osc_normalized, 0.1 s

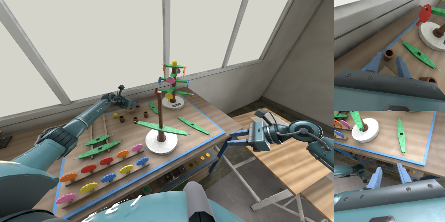R 462 -200 121, 25 66 -71, 94 -35 0, 42. L 703 379 57, 75 -25 -61, -31 -95 1, 41. Base. Camera 113 18 525, 75 16 -64, 21 -98 0

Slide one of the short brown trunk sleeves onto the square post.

[0.000, 0.000, 0.000, 0.000, 0.000, 0.000, 0.23, 0.033, -0.013, -0.042, 0.000, 0.000, 0.000, 0.25, 0.000, 0.000, 0.000]
